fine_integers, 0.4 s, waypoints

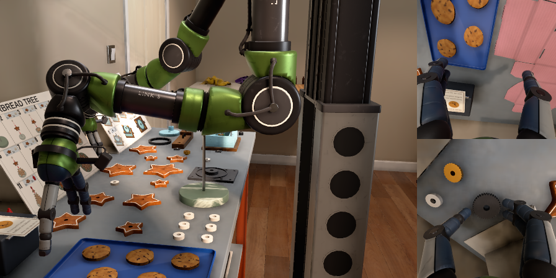R 611 -461 877, 0 0 -100, -79 62 0, 55, tips 0 -37 145, 12 36 146, -12 36 147. L 409 310 983, 0 0 -100, 5 100 0, 126, tips 0 75 145, 12 -74 147, -12 -74 147. Base. Camera 151 960 1302, 2 -97 -25, -100 -2 1
61067,-46062,87717,13703,-28231,-33,5550,0,-3684,14527,1151,3559,14647,-1152,3591,14650,40917,31027,98253,-853,-31378,4,12610,0,7515,14545,1152,-7406,14655,-1152,-7405,14655,0,0,0

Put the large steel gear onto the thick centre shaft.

61086,-46045,87487,13704,-28238,-20,5390,0,-3497,14528,1152,3369,14646,-1152,3401,14649,40898,31024,98257,-853,-31377,9,12610,0,7519,14542,1151,-7410,14652,-1152,-7410,14652,-3,-12,0
